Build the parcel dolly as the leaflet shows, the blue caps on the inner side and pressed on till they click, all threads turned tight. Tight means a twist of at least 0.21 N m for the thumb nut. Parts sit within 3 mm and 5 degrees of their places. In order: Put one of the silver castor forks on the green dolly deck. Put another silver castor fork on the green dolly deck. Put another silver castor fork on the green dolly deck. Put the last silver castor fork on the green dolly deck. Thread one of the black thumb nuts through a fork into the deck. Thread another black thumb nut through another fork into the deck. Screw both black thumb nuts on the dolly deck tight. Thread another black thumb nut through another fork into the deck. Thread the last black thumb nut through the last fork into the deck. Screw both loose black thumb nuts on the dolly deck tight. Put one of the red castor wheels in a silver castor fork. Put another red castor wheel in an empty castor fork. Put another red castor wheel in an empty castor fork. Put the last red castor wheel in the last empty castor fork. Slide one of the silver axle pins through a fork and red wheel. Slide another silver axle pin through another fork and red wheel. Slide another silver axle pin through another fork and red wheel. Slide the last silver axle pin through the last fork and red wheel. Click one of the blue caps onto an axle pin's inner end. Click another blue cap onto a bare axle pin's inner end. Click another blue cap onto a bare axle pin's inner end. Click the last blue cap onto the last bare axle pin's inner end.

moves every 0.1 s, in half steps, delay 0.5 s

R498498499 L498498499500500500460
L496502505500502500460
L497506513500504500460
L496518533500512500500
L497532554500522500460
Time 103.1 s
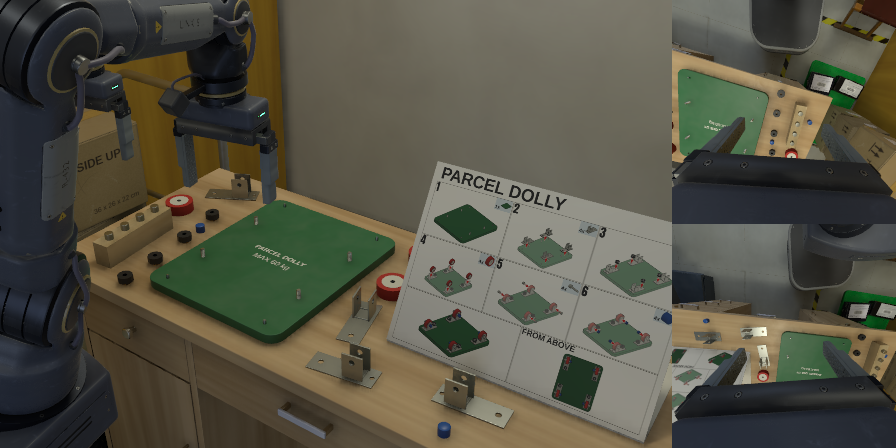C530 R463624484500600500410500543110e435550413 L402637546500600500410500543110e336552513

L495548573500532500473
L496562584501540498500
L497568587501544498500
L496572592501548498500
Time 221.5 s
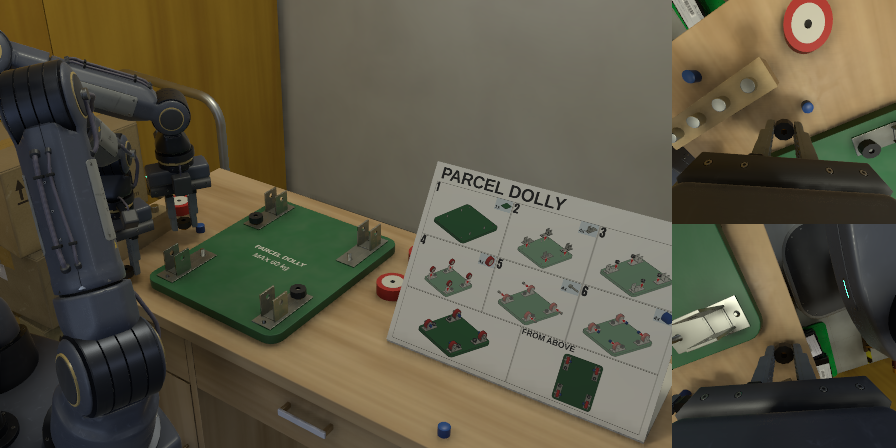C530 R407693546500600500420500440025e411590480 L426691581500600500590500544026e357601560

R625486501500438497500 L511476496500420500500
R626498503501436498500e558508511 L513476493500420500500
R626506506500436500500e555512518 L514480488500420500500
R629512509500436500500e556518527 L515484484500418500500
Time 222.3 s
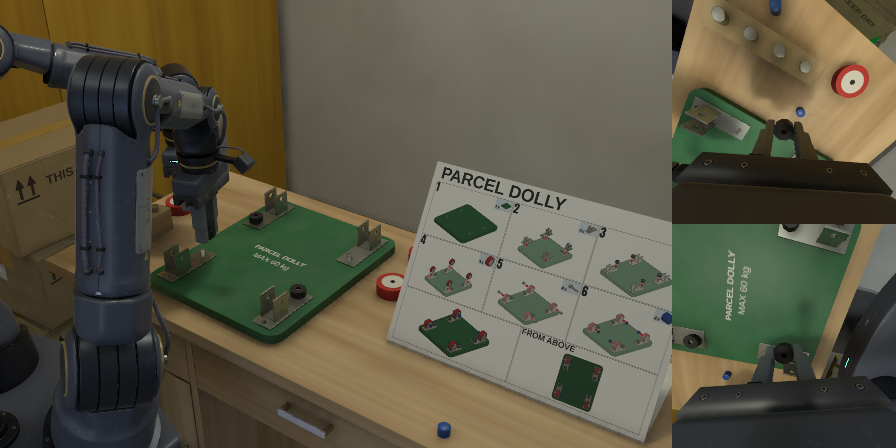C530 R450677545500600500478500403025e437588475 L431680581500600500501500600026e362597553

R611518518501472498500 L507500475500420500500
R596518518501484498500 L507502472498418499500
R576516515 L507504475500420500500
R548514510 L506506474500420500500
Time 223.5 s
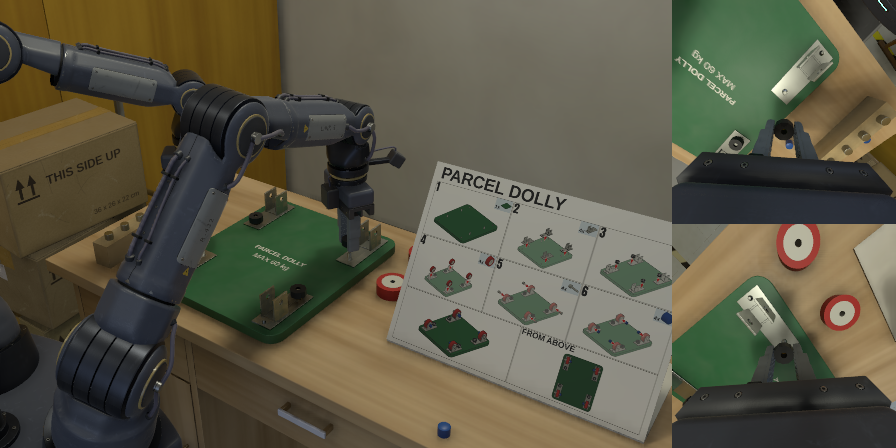C530 R504688553500600500538500408025e462604491 L437680567500600500401500484026e370592538

L498516480500436500500
L498516483500452500500
L499516489500472500500
L497512495500486500500
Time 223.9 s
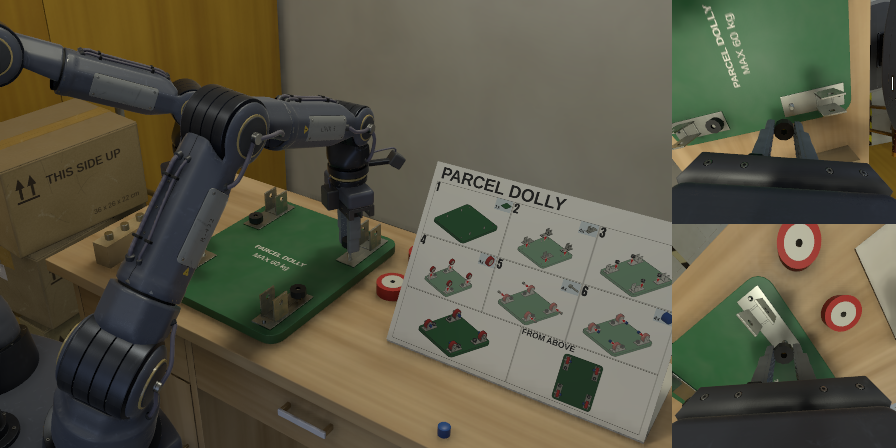C530 R504688553500600500538500408025e462604491 L438683562500600500426500433026e372591533

L498508499
hold
hold
hold
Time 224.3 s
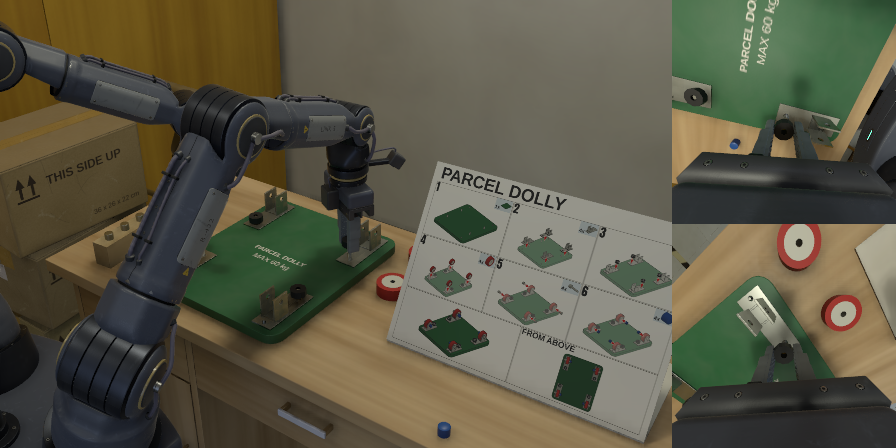C530 R504688553500600500538500407025e462604491 L438686559500600500459500409026e375591529

hold
hold
hold
L496498499
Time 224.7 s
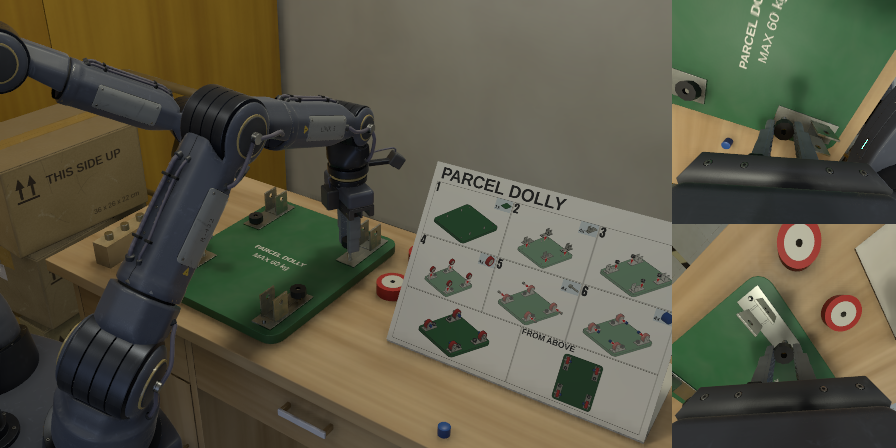C530 R504688553500600500538500407025e462604491 L437688558500600500462500408026e375591529

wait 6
R498500499
hold
R500500497502498501500
R500500497
R500502497e497502507
R497506497e495502509
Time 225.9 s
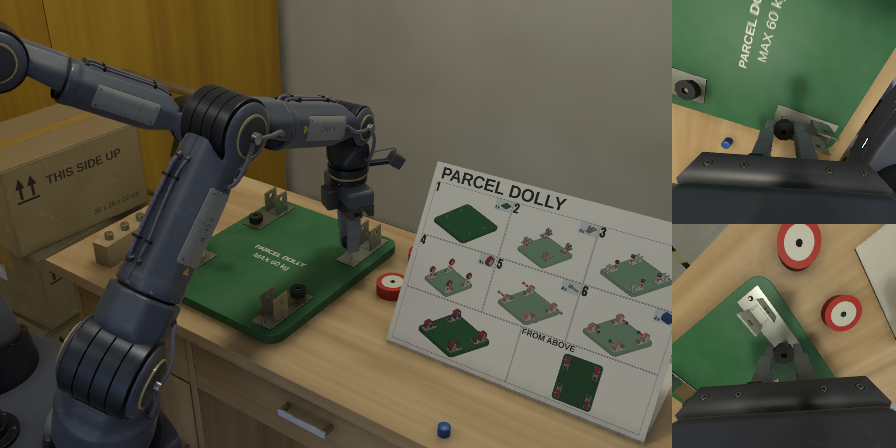C530 R504688553500600500538500407025e462604491 L437688558500600500462500408026e375591529

R497510497
R498514499
R498512499
R498506499
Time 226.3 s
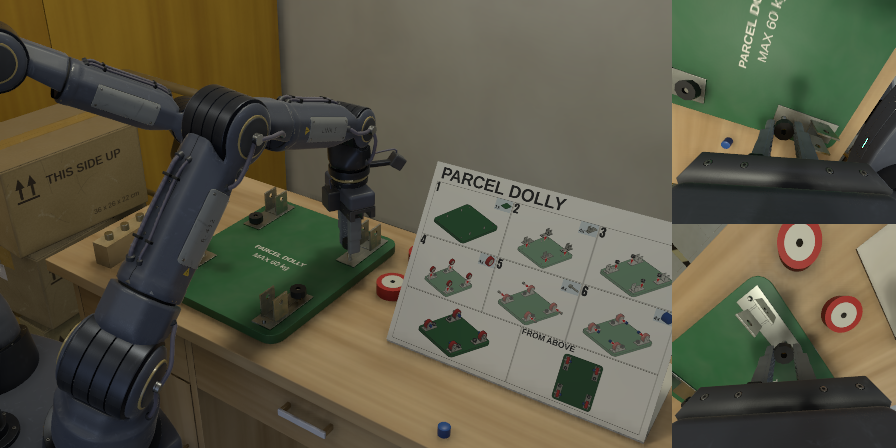C530 R504689553500600501539501408025e462604491 L437688558500600500462500408026e375591529

R498502499
hold
hold
hold
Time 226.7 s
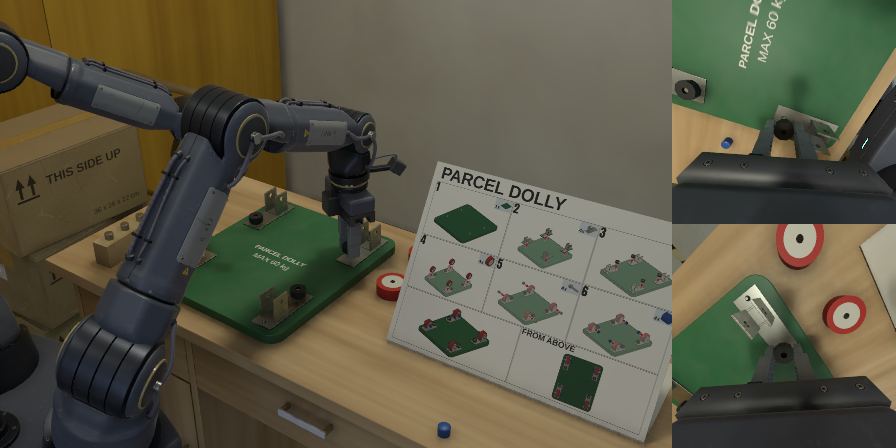C530 R504691552500600500539501408025e462604492 L437688558500600500462500408026e375591529

hold
L500502500
L500504500
L498508499
L498512499
L498514499
L498512499
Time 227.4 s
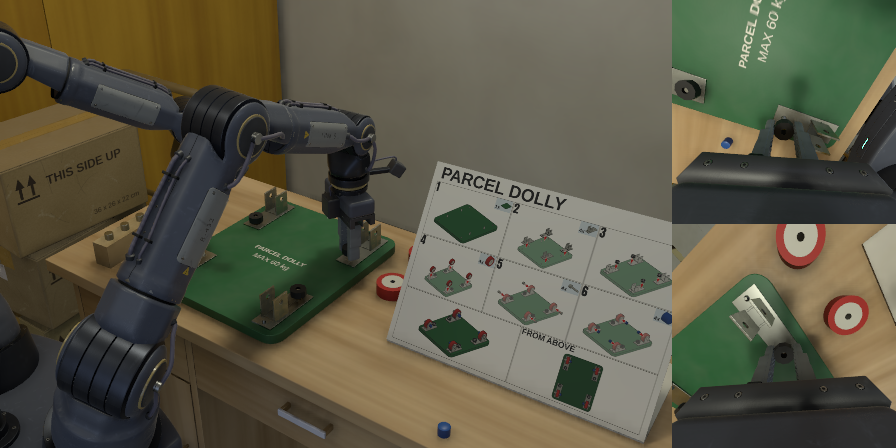C530 R504692552500600501539501408025e462604492 L437688558500600500462500408026e375591529

L498506499
L498502499
hold
hold
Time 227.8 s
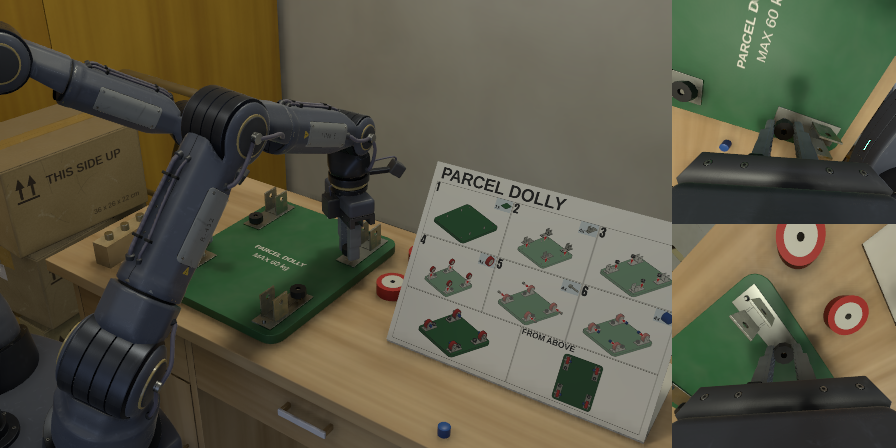C530 R504692552500600501539501408025e462604492 L437691558500600500462500408026e376592530

hold
R498502499 L500502500
R498504499 L498504499
R498506499 L498506499
R498506499498504499500 L498506499501504498500
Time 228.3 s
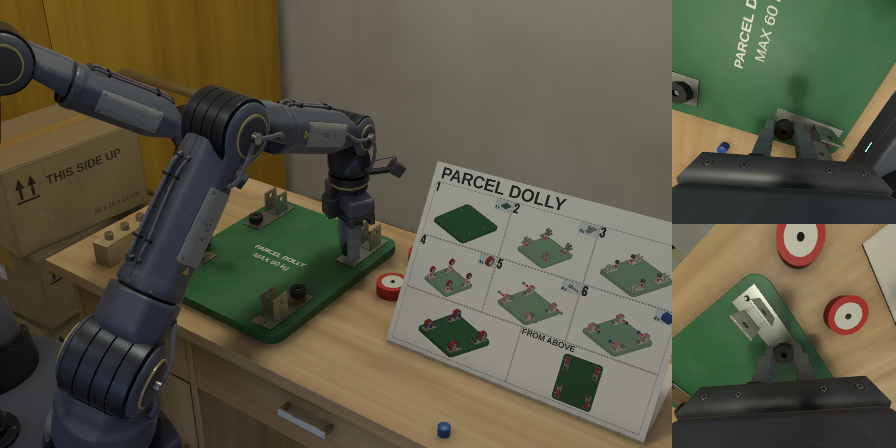C530 R504692552500600501539501408025e462604492 L437692558500600500462500408026e377592530

R498504499500524500500 L498504499501524498500
R498502499500548500500 L498502499500550500500
R498502499500578500500 L498502499500578500500
R498502499500598500500 L498502499500598500500
R498502499500610500500e476504524 L498502499500608500500e484508539
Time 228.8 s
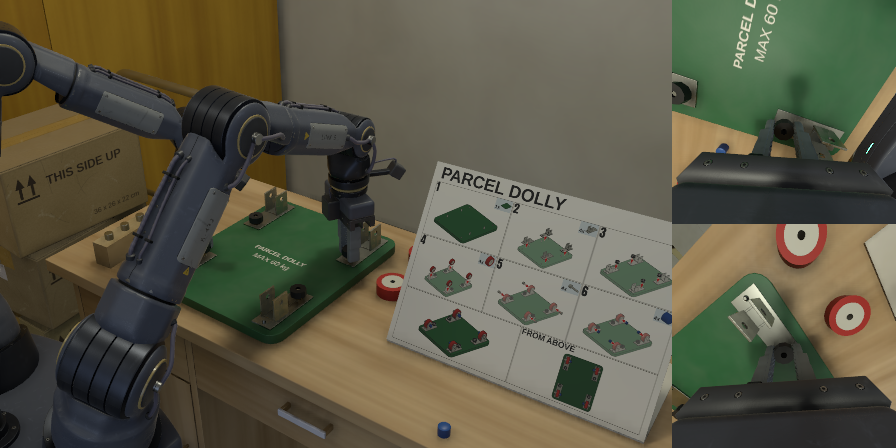C530 R504693552500600500538500408025e462605493 L437693558500600500461500408026e377592530

R500502497500612500500 L498502499500612500500
R500502497500612500500 L498502499500612500500
R500502497500610500500e474508526 L498502499500610500500
R500502497499610502500 L498502499500610500500
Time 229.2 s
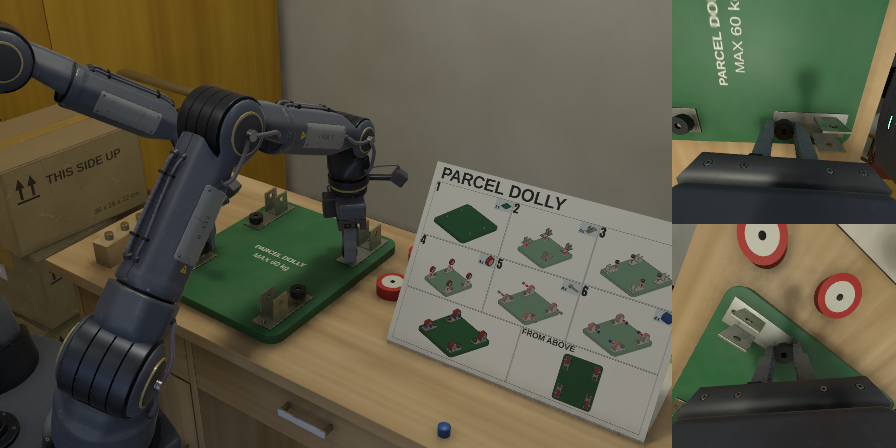C530 R504693553500600500490500400025e460605495 L437693558500600500422500437026e375593534

R500502497499610502500 L498502499500610500500
R500502497500610500500 L498502499500610500500
R500502497500612500500e473512527 L498502499500612500500
R498502496500610500500 L498502499500610500500
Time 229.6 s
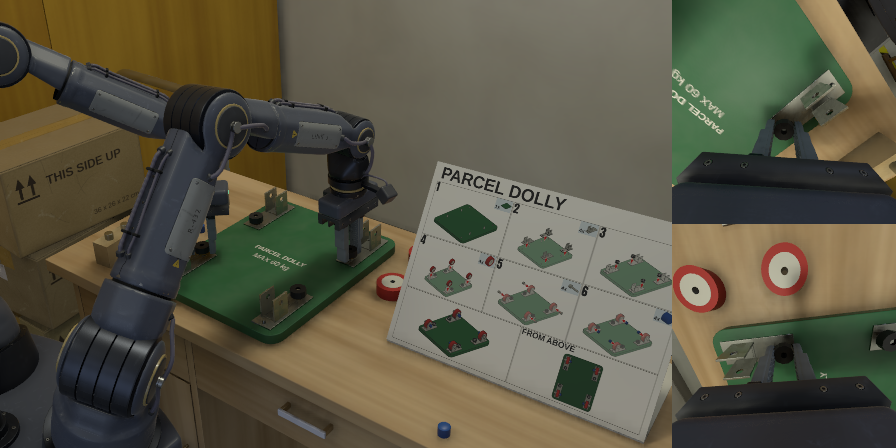C530 R504693553500600500423500436025e454605499 L437693558500600500401500510026e372594541

R498502496500610500500 L498502499500610500500
R498502496499610502500 L498502499500610500500
R498502496500612500500e476518527 L498502499500612500500
R497502497500610500500 L498502499500610500500
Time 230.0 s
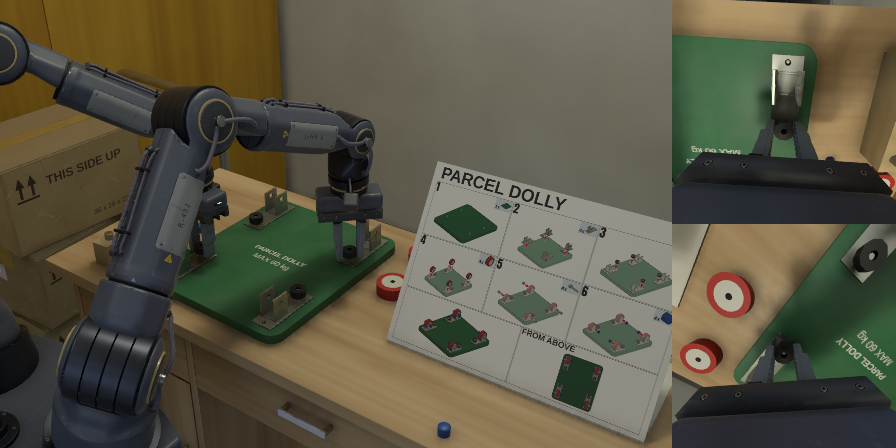C530 R504693553500600500400500509025e449607503 L437693558500600500437500577026e370596547

R497502497500612500500 L498502499500612500500
R497500497500610500500e479522527 L498502499500610500500
R497500497502610501500 L498502499501610498500
R497500497502610501500 L498500499501610498500
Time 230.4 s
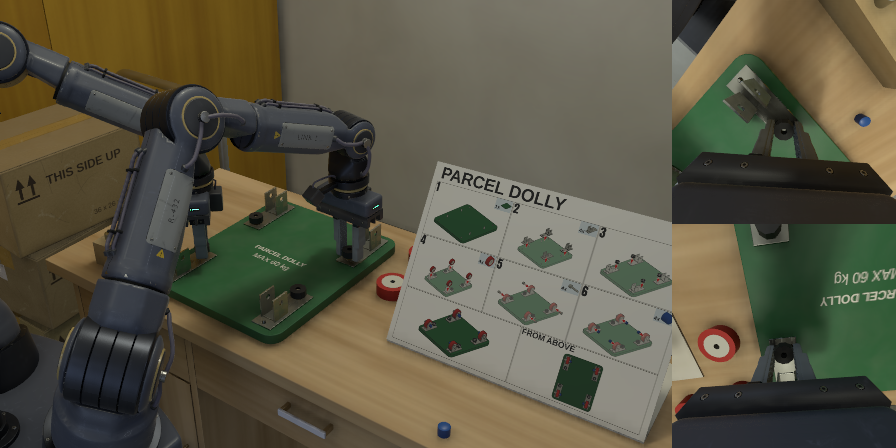C530 R504693553500600500435500576025e444609508 L437693558500600500509500600026e368598552

R497500497500612500500e483526525 L498500499500612500500
R497500497500610500500 L498500499500612500500
R498500499500608500500 L498500499500610500500
R498500499500610500500e484528523 L498500499500610500500
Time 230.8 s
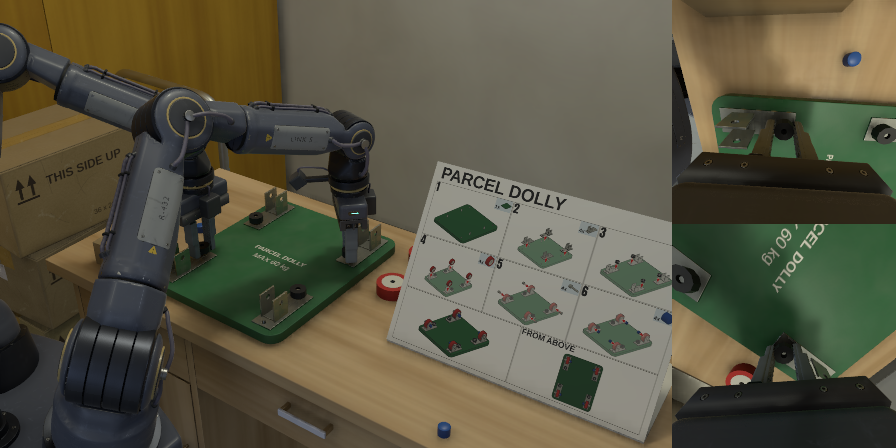C530 R504693553500600500508500600025e440613512 L437693558500600500576500565026e366601557

R498500499500612500500 L498500499500610500500
R498500499500610500500 L498500499500608500500
R498500499500608500500e488526518 L498500499500608500500e495528529
R498500499500588500500 L498500499500590500500
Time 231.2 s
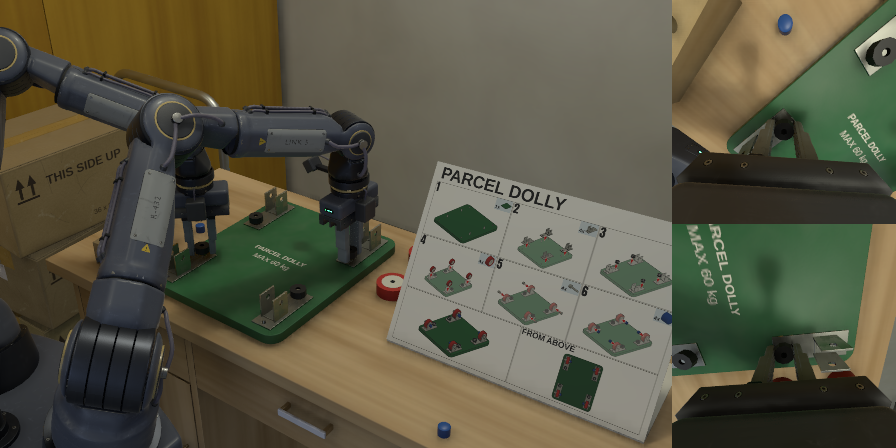C530 R504693552500600500575500566025e436617516 L437693558500600500600500491026e365605563

R498500499500568500500 L498500499500568500500
R498500499500540500500 L498500499500538500500
hold
hold
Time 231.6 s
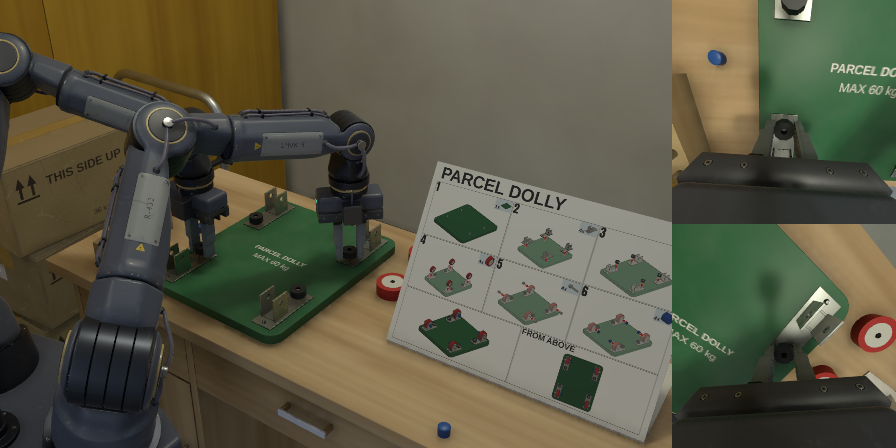C530 R504693552500600500600500494025e433622520 L437693558500600500566500425026e364610568

hold
R498500499500500500510 L498500499500500500510
R498500499500500500509 L498500499500500500507
hold
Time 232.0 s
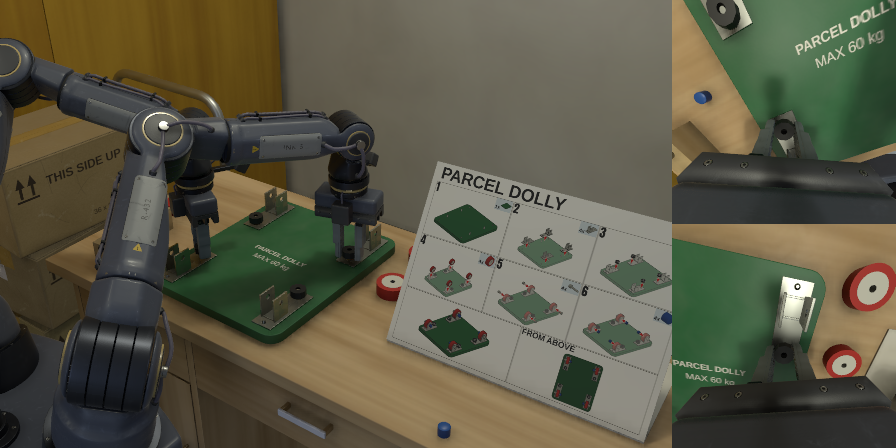C530 R504693552500600500592500462025e432624522 L437693558500600500538500408026e363612570

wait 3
R501498498501486498500 L500498497501488498500
R501498498501464498500 L498498499501464498500
R498498499500436500500e507492495 L498498499500436500500
R498498499500412500500 L500498497500412500500
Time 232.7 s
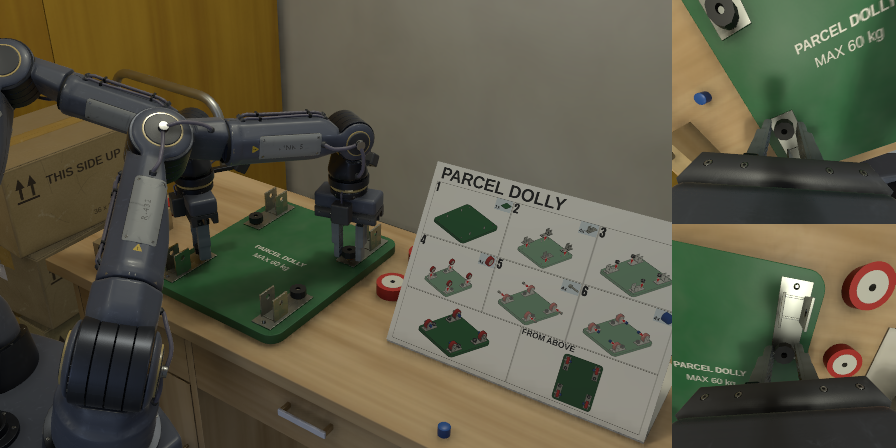C530 R504693553500600500593500462034e432624522 L437693558500600500538500408033e363612570

R498498499500396500500 L501500498500396500500
R500498497500392500500e515480484 L501498498500392500500
R501498498500392500500 L498498499500390500500
R498498499500392500500 L498498499500392500500
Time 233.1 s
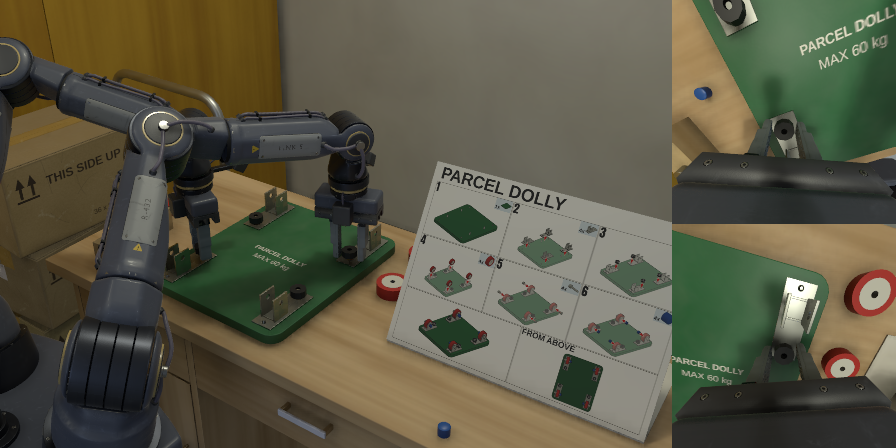C530 R504693553500600500598500478034e433623521 L437693559500600500553500415033e363610568

R498498499500390500500e518480481 L498498499500390500500
R498498499500390500500 L500498500500390500500
R500498500500392500500 L500498500500392500500
R498496499500390500500e519482482 L498498499500390500500
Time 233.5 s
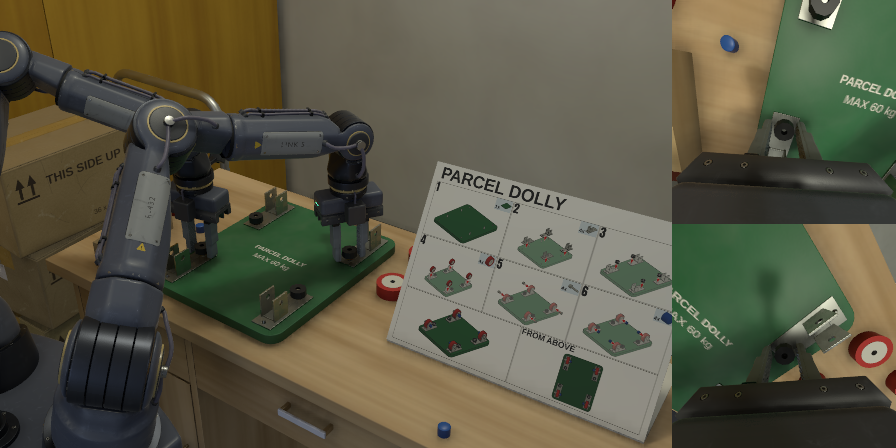C530 R504693553500600500587500549034e435618517 L437693558500600500596500472033e365606563

R498498499500390500500 L500498497500390500500
R498500499500392500500 L498498499500392500500
R500498497500392500500 L498498499500392500500
R498498499500392500500e522488482 L498500499500392500500e508490481
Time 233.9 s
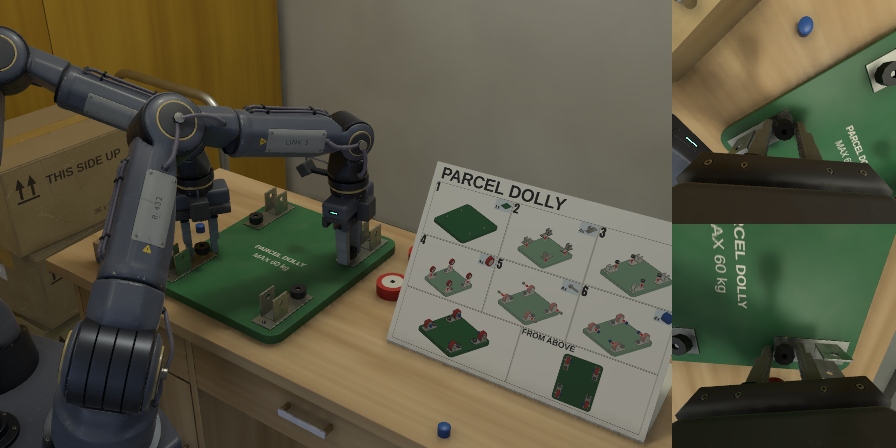C530 R504693553500600500528500596034e439614513 L437693559500600500588500547033e366602558

R498498499500390500500 L498500499500392500500
R500498500500390500500 L498500499500390500500
R500498497500392500500e525490482 L500498497500392500500
R498498499500392500500 L498498499500392500500
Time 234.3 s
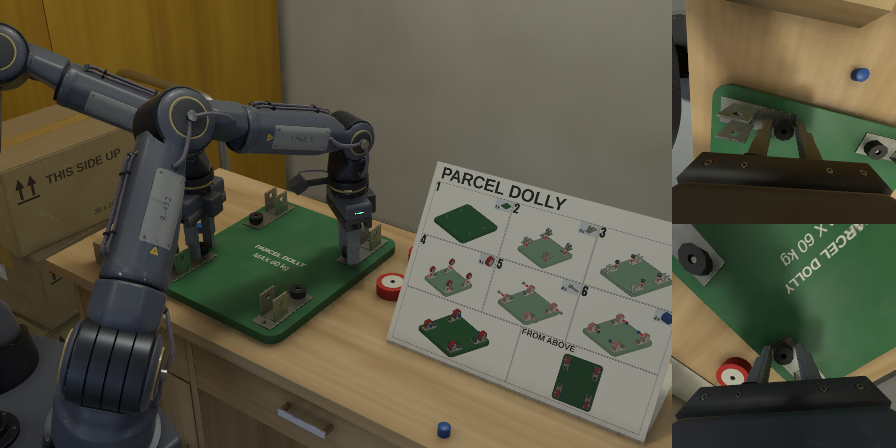C530 R504693553500600500452500588034e444610508 L437693559500600500529500596033e368599552

R497498500500392500500 L498498499500392500500
R499498502500392500500 L498498499500392500500
R498498499500392500500e522496482 L500498500500392500500
R498498499501392498500 L500498500500392500500
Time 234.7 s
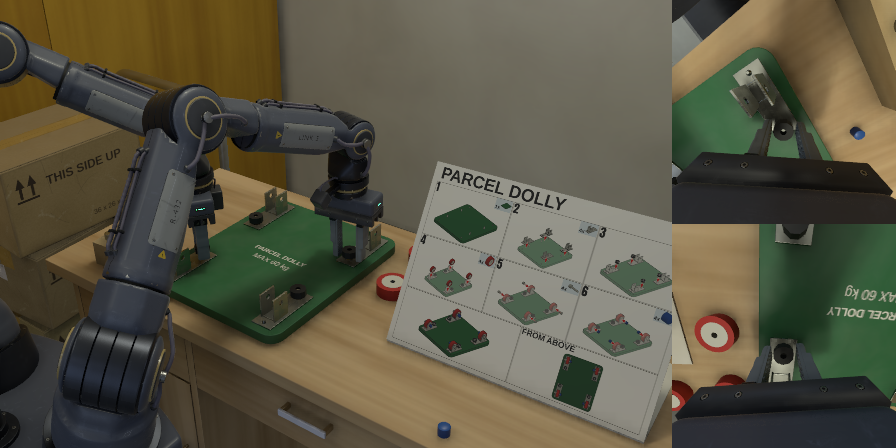C530 R504693553500600500404500528034e448607504 L437693558500600500453500588033e370596547

R498498499500390500500 L498498499500390500500
R498498499500392500500 L500498497500390500500
R498498499500392500500e523500485 L498500499500392500500
R498498499500392500500 L498500499501392498500
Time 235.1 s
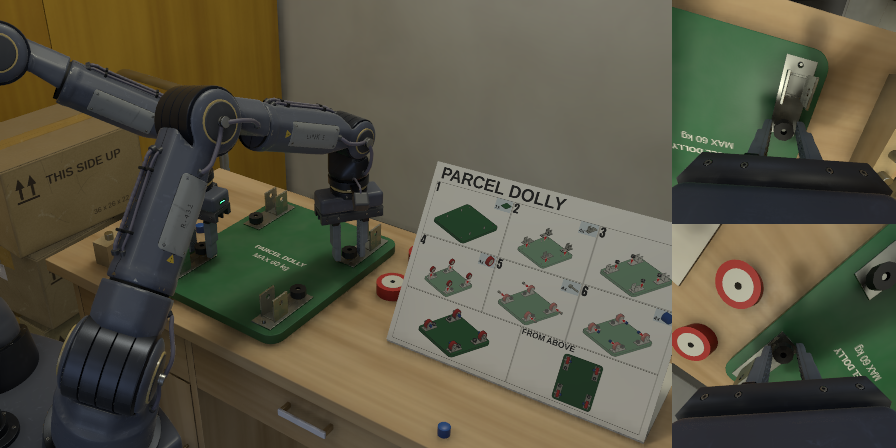C530 R504693553500600500411500454034e454605500 L437693558500600500405500531033e372594542

R498498499500400500500 L498498499501402498500
R498498499502420501500 L498498499500420500500
R497498500502448501487 L498498499500448500488
R498498499500476500500 L498498499500476500500
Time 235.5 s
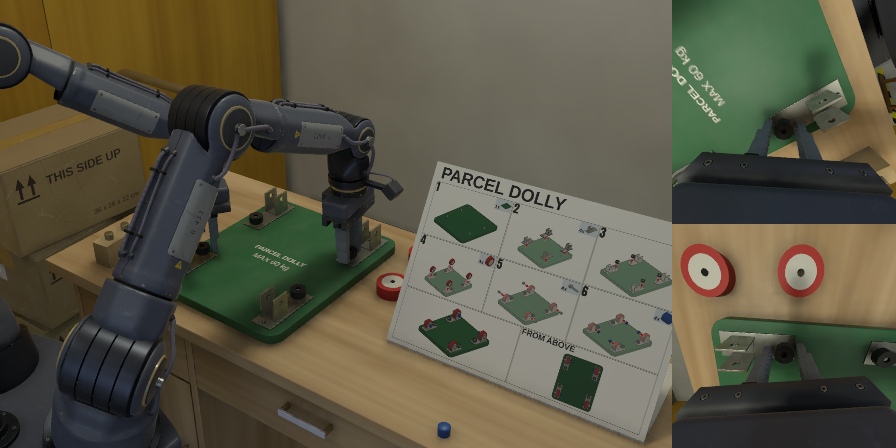C530 R504693553500600500470500405034e459605496 L437693558500600500411500454033e375593536

hold
L497500500
hold
hold
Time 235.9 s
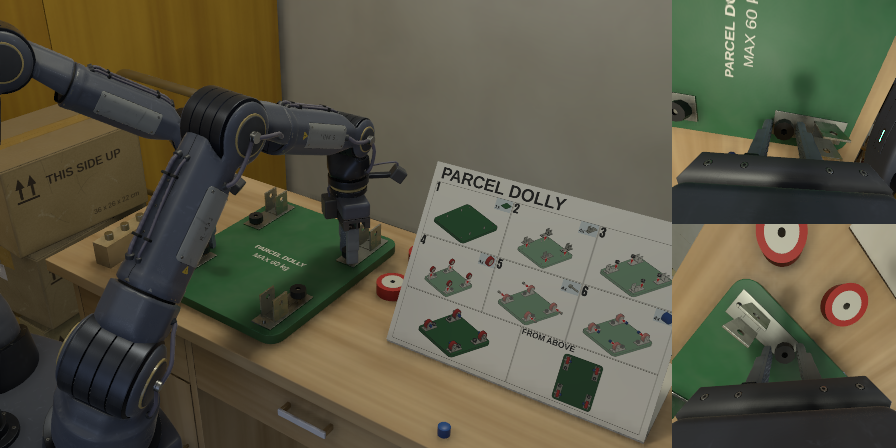C530 R504693553499600500533500406034e463605493 L437693558500600500457500410033e377592531

R499498502501514498500 L498500499500512500500
R499498502501536498500e487500510 L498500499500536500494
R499498502500564500500 L498500499500564500500
R497498500500588500500 L498500499500588500500
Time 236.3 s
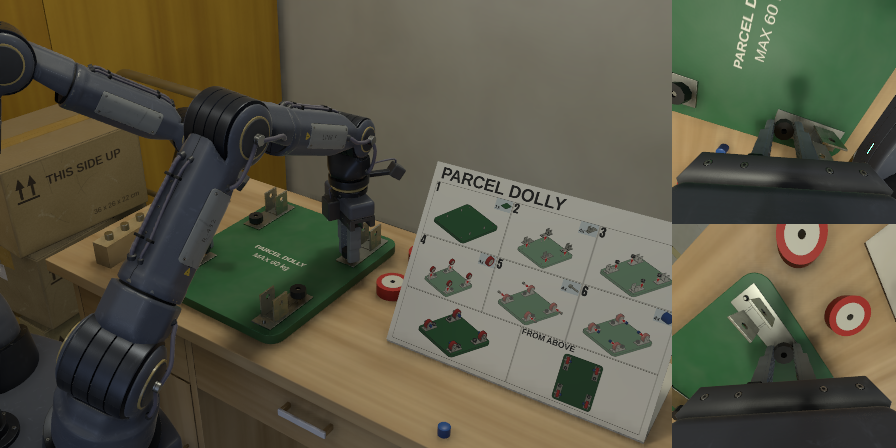C530 R504693552500600500539500408025e463605492 L437693558500600500462500408027e377592530

R497498500501604498500 L498500499500604500500
R497498500500608500500e472502521 L498500499500608500500
R497498500500612500500 L498500499500610500500
R497498500500610500500 L498500499500610500500
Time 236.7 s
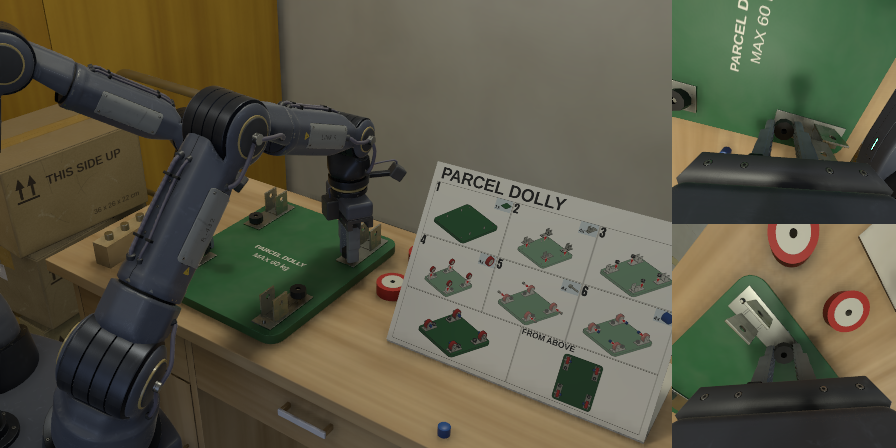C530 R504693553500600500523500403025e461605494 L437693558500600500447500415026e376592532

R497498500500610500500 L498500499500612500500
R497498500500608500500e473508524 L498500499500608500500e487512536
R497498500500610500500 L498500499500608500500
R497498500500610500500 L498500499500610500500
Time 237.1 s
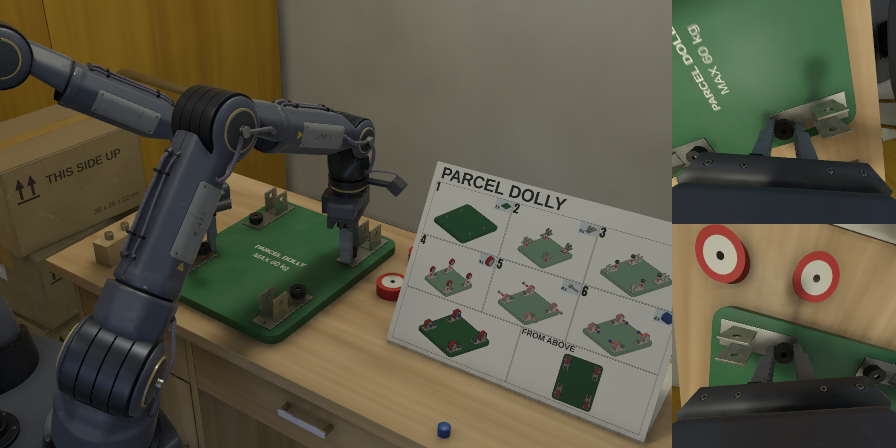C530 R504693553500600500453500412025e456605498 L437693558500600500404500471026e373593538

R497498500500608500500 L498500499500608500500
R497498500500608500500e473514527 L498500499500610500500
R497498500500608500500 L498500499500608500500
R496498499500610500500 L498498499500608500500
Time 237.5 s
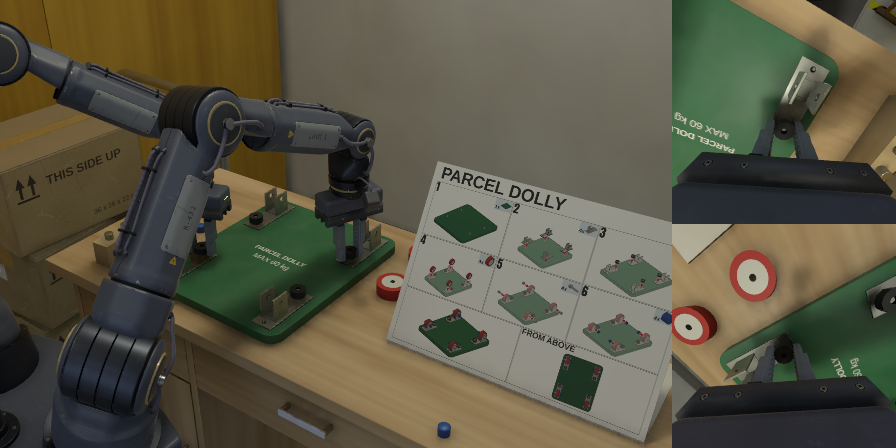C530 R504693553500600500404500472025e451606502 L437693558500600500412500548026e370595545

R496498499500610500500 L498498499500610500500
R496498499500606500500e477520525 L498498499500608500500
R496498499500610500500 L498498499500610500500
R496498499500610500500 L498498499501610498500
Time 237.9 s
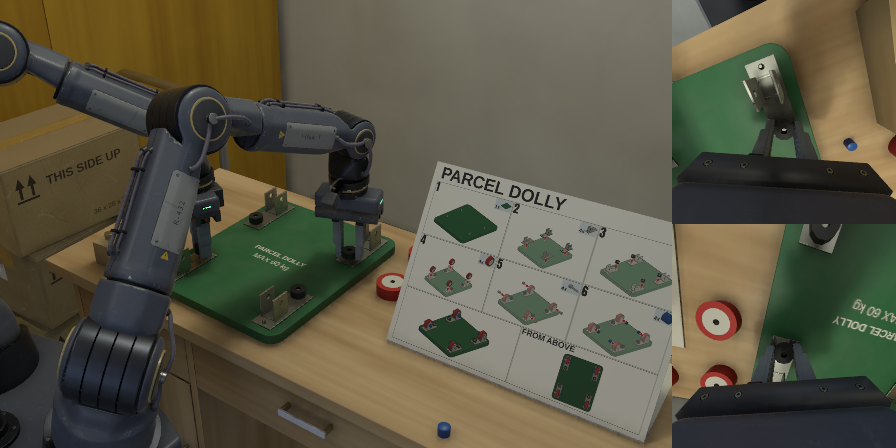C530 R504693553500600500411500546025e446608507 L437693558500600500471500596026e368597551

R496498499500608500500e481524523 L498498499501608498500
R496498499500610500500 L498498499500612500500
R497498500500610500500 L498498499500610500500
R497498500500610500500e484526523 L498498499500608500500
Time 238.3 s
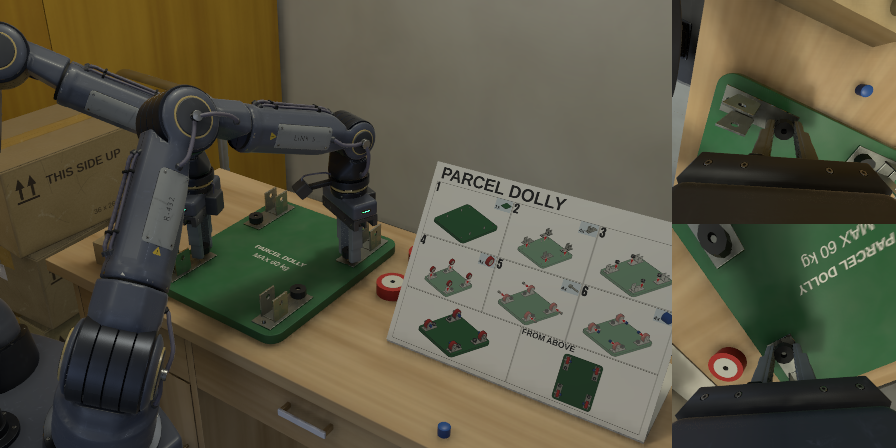C530 R504693553500600500470500595025e441612511 L437693558500600500547500588026e367600556

R497498500500610500500 L498498499500610500500
R497496500500608500500 L498498499500610500500
R497496500500586500500e489522517 L498498499500586500500
R497496500500544500500 L498498499500544500500
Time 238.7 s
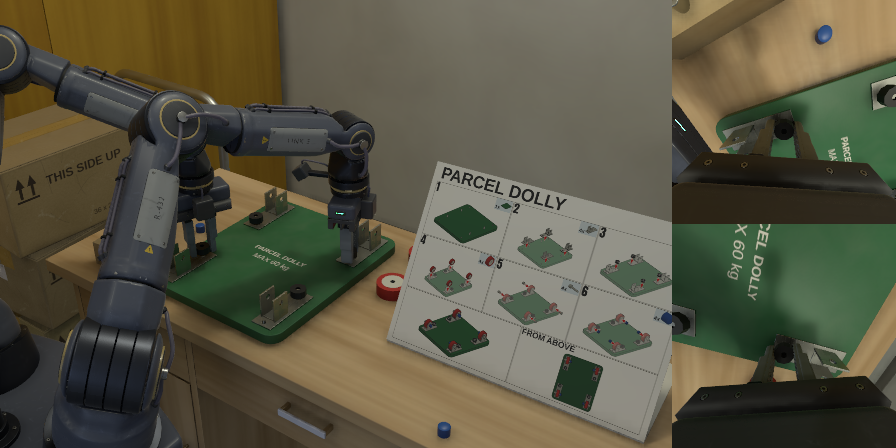C530 R504693553500600500545500589025e437616515 L437693558500600500595500530026e365604561

hold
hold
R497496500502542501500 L498498499500544500500
R497496500500582500500 L498498499500584500500
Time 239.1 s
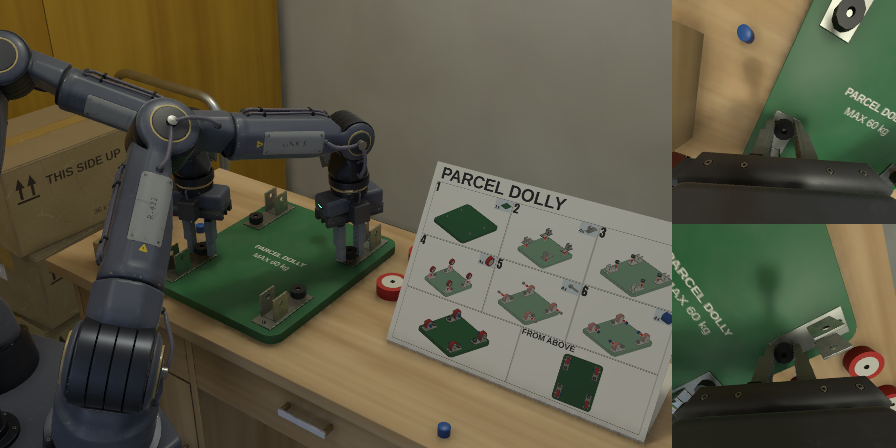C530 R504693552500600500595500532025e434620519 L437693558500600500589500455026e364608566

R497496500500586500500 L498498499500586500500
R497496500500568500500e493518512 L498498499500568500500e497522520
R497496500500540500500 L498498499500538500500
L498498499500514500500
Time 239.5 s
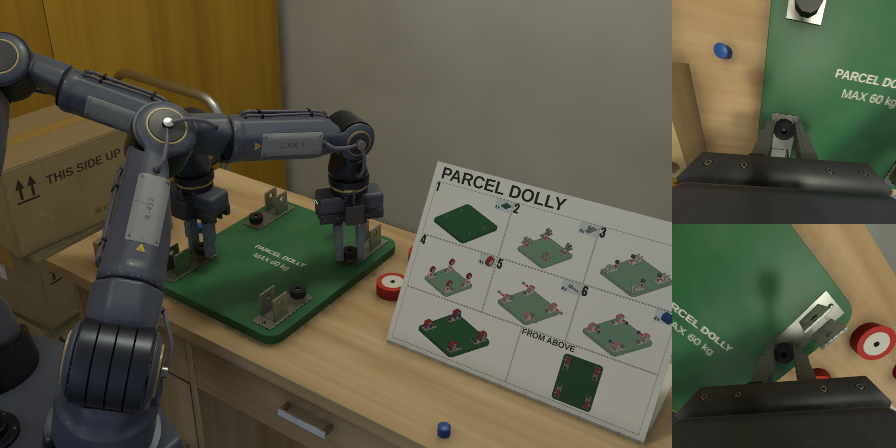C530 R504693552500600500598500519025e433621520 L437693558500600500582500443026e364608567

hold
hold
R497496500501498498510 L498498499500500500510
R497496500501498498509 L498498499500500500507
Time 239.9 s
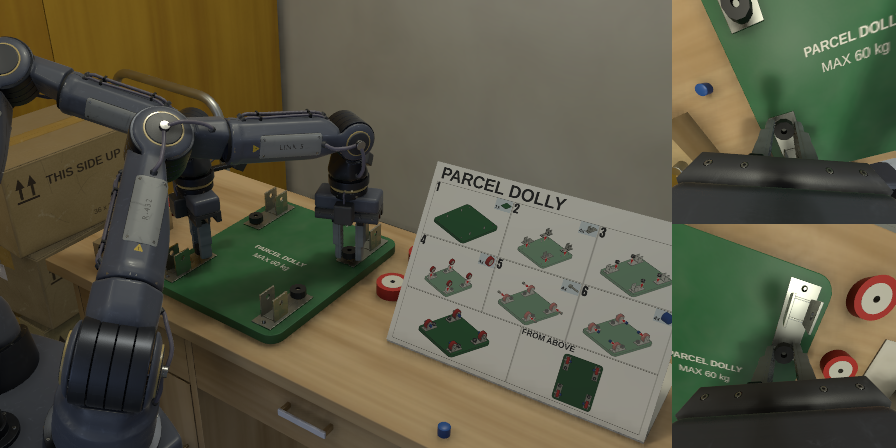C530 R504693553500600500594500465025e432625522 L437693558500600500540500408026e363612570

hold
hold
R498498499500500500500
R501500498
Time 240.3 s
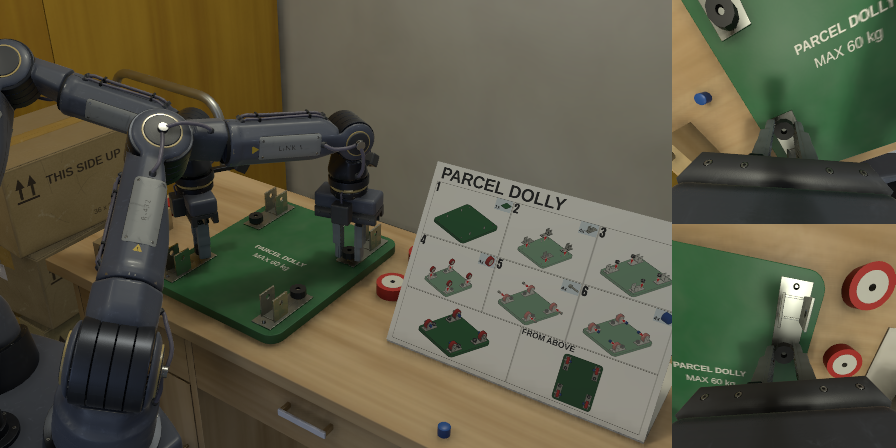C530 R504693553500600500592500462025e432625522 L437693558500600500538500408026e363612570

R501500498500486500500 L498498499500488500500
R500500497500464500500 L498498499500464500500
R500498497500436500500 L498498499500436500500
R500498497500412500500e510486490 L500498497500412500500
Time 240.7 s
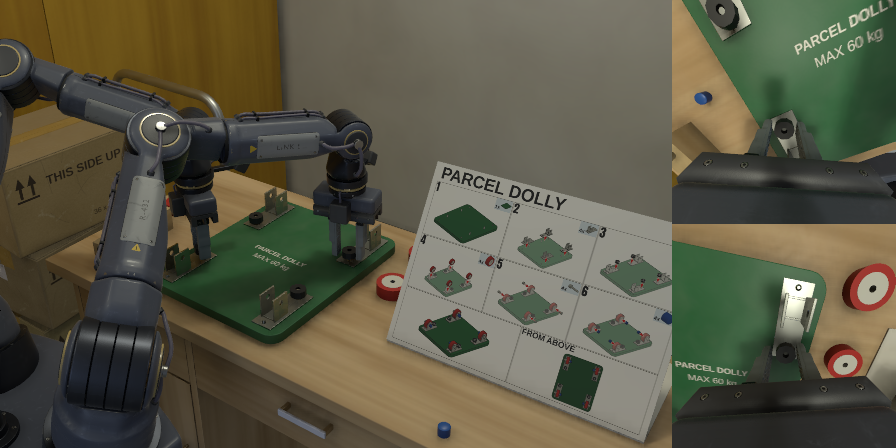C530 R503693553500600500593500462034e431624522 L437693558500600500538500408033e363612570

R500498497500396500500 L501498498500396500500
R498500499500392500500 L501498498500392500500
R498498499500390500500 L498500499500390500500
R500498497500390500500e518482484 L498500499500390500500
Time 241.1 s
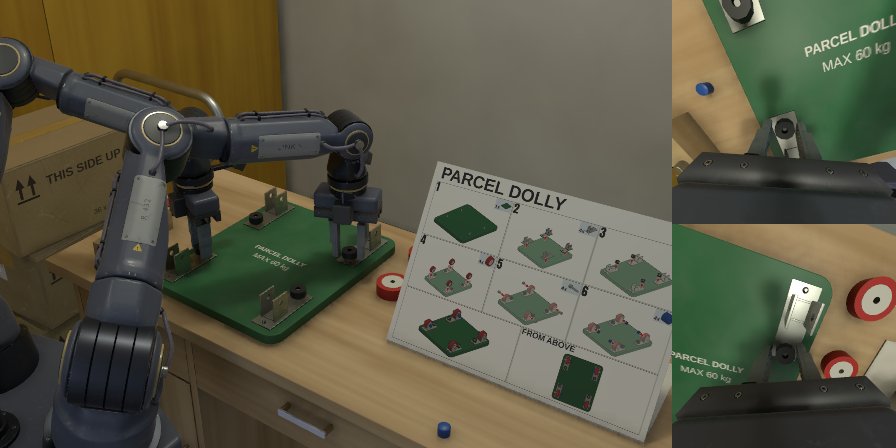C530 R503693553500600500599500485034e432623521 L437693559500600500559500419033e363610569

R500498497500392500500 L498498499500392500500
R498498499500392500500 L498498499500392500500
R500498500500392500500 L498498499500392500500
R500498500500392500500e520484485 L498498499502392501500
